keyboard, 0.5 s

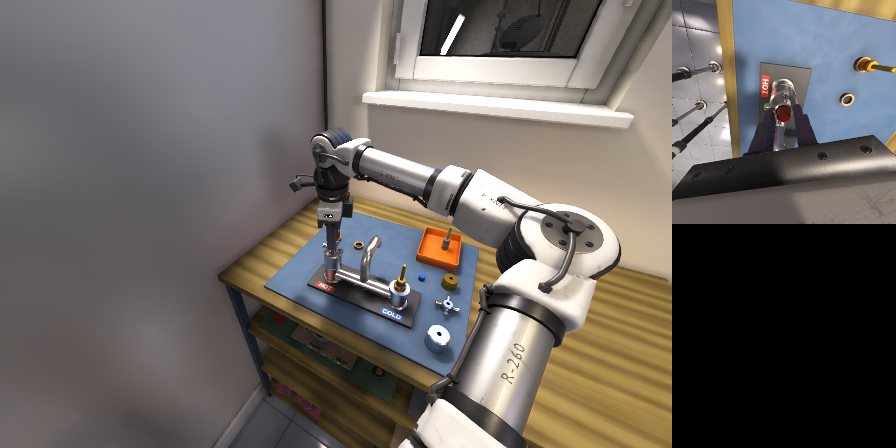R -8 382 474, 0 100 0, 13 0 99, 26. Base. Camera 526, 0 58 82, 100 0 0

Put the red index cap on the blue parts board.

> r11 x26
